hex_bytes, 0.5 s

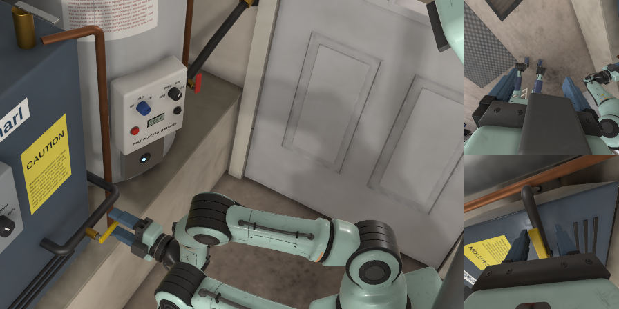R -130 1349 952, -88 0 47, -5 100 -9, 52. L 30 1080 491, 0 100 0, -29 0 96, 94. Camera 2040, 9 74 66, 99 -12 0

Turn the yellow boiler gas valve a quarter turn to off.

8067EC4938047F37A7733800800800800800800000
